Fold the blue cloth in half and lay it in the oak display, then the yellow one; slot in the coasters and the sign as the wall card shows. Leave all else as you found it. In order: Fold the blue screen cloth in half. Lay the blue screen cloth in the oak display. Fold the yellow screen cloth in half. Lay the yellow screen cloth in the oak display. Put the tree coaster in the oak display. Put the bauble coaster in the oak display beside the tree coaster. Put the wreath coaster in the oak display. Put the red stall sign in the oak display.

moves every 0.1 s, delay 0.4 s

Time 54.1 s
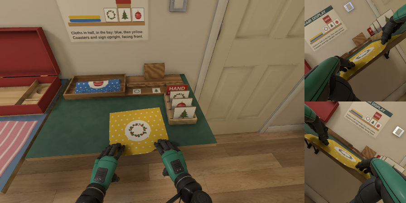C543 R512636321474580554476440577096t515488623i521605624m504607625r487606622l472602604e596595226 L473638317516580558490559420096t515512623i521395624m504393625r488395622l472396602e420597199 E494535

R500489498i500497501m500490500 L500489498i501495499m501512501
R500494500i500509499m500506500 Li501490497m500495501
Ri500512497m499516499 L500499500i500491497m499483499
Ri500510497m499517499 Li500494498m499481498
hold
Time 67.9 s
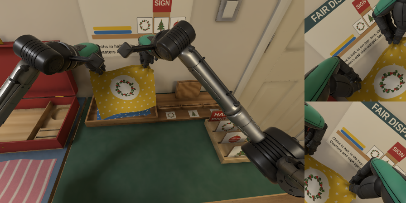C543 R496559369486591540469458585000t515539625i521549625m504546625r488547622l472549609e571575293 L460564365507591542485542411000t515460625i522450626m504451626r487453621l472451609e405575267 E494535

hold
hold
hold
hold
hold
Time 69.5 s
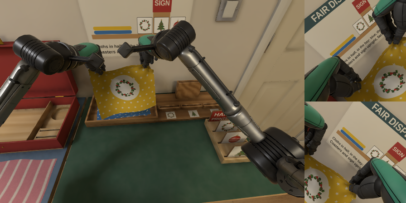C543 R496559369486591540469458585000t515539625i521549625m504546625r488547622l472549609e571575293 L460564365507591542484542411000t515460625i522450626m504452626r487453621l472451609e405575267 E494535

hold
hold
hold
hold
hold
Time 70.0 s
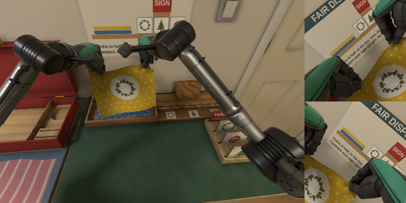C543 R496559369486591540469458585000t515539625i521549625m504546625r488547622l472549609e571575293 L460564365507591542485542411000t515460625i522450626m504452626r487453621l472451609e405575267 E494535

hold
hold
hold
hold
hold
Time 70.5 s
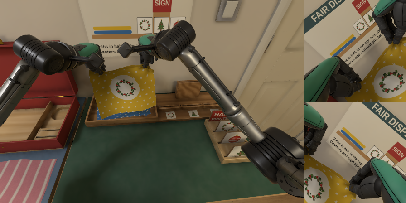C543 R496559369486591540469458585000t515539625i521549625m504546625r488547622l472549609e571575293 L460564365507591542485542411000t515460625i522450626m504452626r487453621l472451609e405575267 E494535

hold
hold
hold
hold
hold
hold
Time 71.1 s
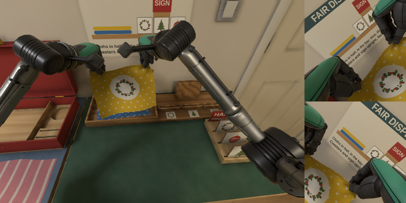C543 R496559369486591540469458585000t515539625i521549625m504546625r488547622l472549609e571575293 L460564365507591542485542411000t515460625i522450626m504452626r487453621l472451609e405575267 E494535

hold
hold
hold
hold
hold
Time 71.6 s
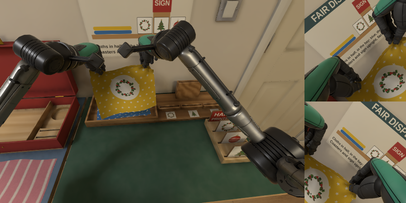C543 R496559369486591540469458585000t515539625i521549625m504546625r488547622l472549609e571575293 L460564365507591542485542411000t515460625i522450626m504452626r487453621l472451609e405575267 E494535

hold
hold
hold
hold
hold
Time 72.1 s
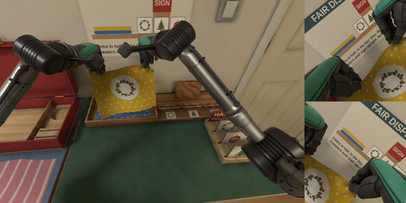C543 R496559369486591540469458585000t515539625i521549625m504546625r488547622l472549609e571575293 L460564365507591542485542411000t515460625i522450626m504452626r487453621l472451609e405575267 E494535

hold
hold
hold
hold
hold
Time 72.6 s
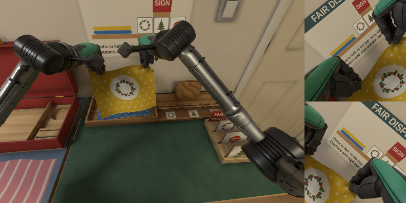C543 R496559369486591540469458585000t515539625i521549625m504546625r488547622l472549609e571575293 L460564365507591542485542411000t515460625i522450626m504452626r487453621l472451609e405575267 E494535

hold
hold
hold
hold
hold
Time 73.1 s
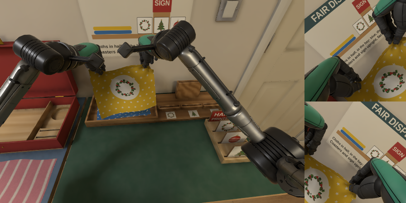C543 R496559369486591540469458585000t515539625i521549625m504546625r488547622l472549609e571575293 L460564365507591542485542411000t515460625i522450626m504452626r487453621l472451609e405575267 E494535

hold
hold
hold
hold
hold
hold
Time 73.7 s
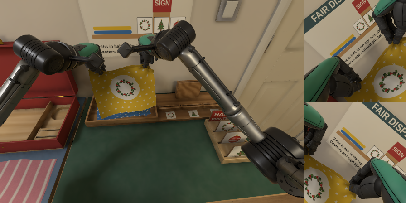C543 R496559369486591540469458585000t515539625i521549625m504546625r488547622l472549609e571575293 L460564365507591542485542411000t515460625i522450626m504452626r487453621l472451609e405575267 E494535

hold
hold
hold
hold
hold
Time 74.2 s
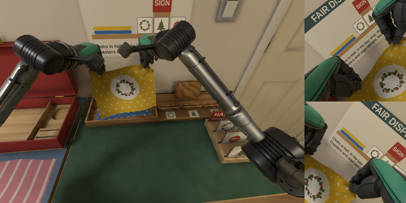C543 R496559369486591540469458585000t515539625i521549625m504546625r488547622l472549609e571575293 L460564365507591542484542411000t515460625i522450626m504452626r487453621l472451609e405575267 E494535

hold
hold
R491508498500503500500 L491508502500503500500
R483517497500507500500 L482516506500507500500
R478522498500508500500 L477521510500508500500
